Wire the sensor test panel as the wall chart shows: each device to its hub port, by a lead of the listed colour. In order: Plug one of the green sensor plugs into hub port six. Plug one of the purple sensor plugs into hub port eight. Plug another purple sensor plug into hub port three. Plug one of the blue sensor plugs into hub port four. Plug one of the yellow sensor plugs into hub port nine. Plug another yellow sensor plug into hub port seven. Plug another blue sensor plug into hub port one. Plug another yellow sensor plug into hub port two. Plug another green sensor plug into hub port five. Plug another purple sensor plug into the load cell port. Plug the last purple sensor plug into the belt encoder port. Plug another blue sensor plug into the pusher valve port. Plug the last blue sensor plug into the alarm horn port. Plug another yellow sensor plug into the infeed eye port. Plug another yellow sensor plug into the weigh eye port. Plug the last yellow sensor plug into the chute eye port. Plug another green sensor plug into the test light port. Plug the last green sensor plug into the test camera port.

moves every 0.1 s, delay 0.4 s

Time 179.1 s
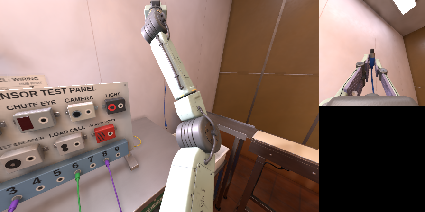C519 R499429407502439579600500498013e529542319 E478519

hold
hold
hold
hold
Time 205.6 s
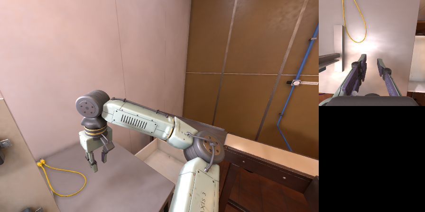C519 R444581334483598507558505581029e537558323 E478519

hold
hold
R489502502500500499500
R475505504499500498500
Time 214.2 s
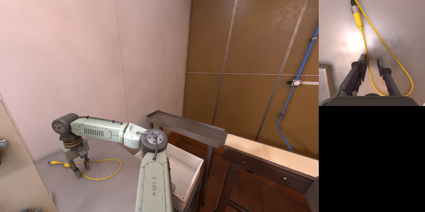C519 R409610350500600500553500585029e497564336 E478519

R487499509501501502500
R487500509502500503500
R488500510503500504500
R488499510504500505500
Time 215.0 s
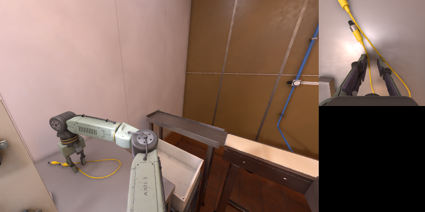C519 R400610357497600502553500585029e488564335 E478519

R497499503
hold
hold
hold
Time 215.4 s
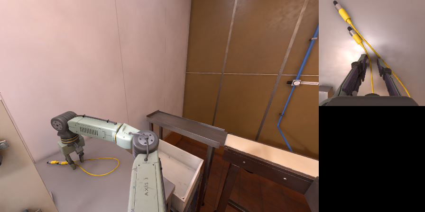C519 R395610361487599508553500585029e490566336 E478519

hold
hold
hold
hold
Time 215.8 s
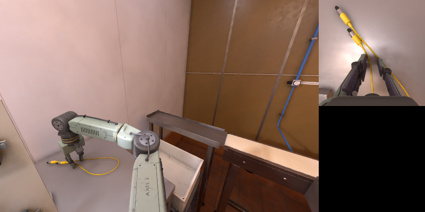C519 R394610361485599509553500585029e490566336 E478519

hold
R500500501500497500500
R499501502500493500500
R498501503500488500500e498500500
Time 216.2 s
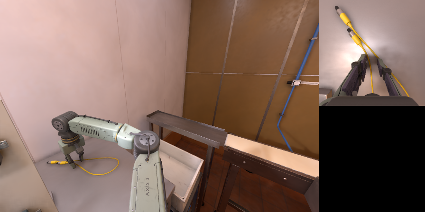C519 R395610361485599509553500585029e490566336 E478519

R496500504500484500500
R496500505500481500500
R496501504500480500500
R497501504500481500500
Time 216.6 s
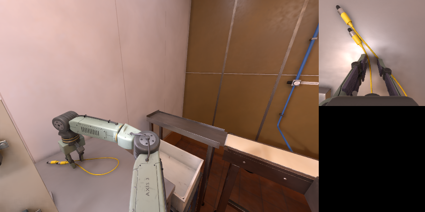C519 R394610362485599508550500587029e490566336 E478519

R496500504500481500500
R496501505500482500500
R495501505500483501500e494500499
R492501503500488500500e491499498
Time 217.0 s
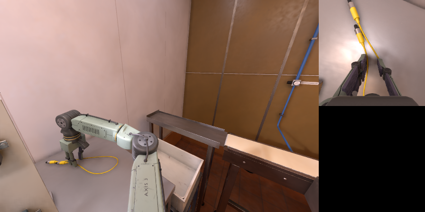C519 R393610363483599504526500596029e488568336 E478519

R488501501
R486501499500499500500
R487501499
R489502499
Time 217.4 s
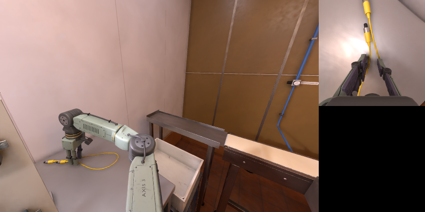C519 R391610365483598500500500600029e485569336 E478519

R492502500
hold
hold
hold
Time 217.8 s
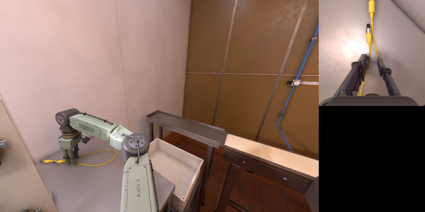C519 R386610365483599499495500600029e480569335 E478519

hold
hold
R498501499500503500500
R496501497500507500500
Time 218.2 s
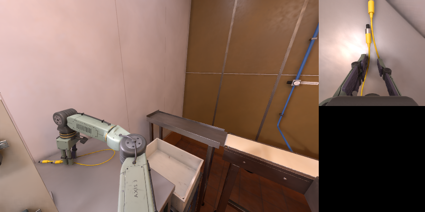C519 R384610365483598499495500600029e478569335 E478519

R494501494500512500500
R492501492500516500500
R491501491500518500500e496495498
R491501491499519500500e495495498
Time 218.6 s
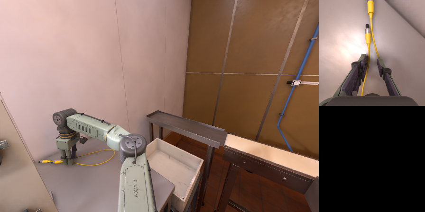C519 R384610365483598500498500600029e478569335 E478519

R492501492499519500500e494496498
R491501492500518500500e494495497
R490500493500516500500
R489500495500514500500
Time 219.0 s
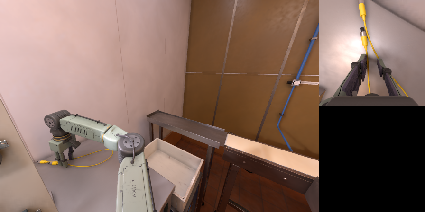C519 R381610362483599504521499598029e476568334 E478519

R489501501500509500500
R489501504
R488501507
R488501507
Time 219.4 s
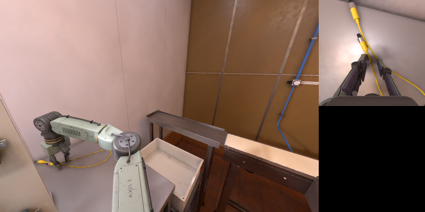C519 R377609359485599508544500590029e473565333 E478519

R488501507
R489501506
R491501505500500501500
R494501504
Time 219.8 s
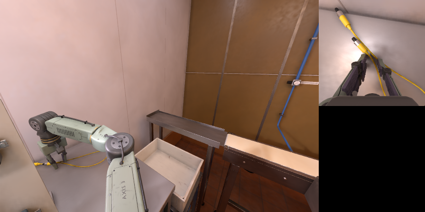C519 R372609361485599508549500587029e466566331 E478519

hold
hold
hold
hold
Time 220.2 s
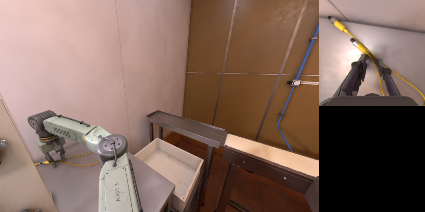C519 R368609363485599508549500587029e462566329 E478519

R500487500
R500473500
R501465499e494480493
R501468499
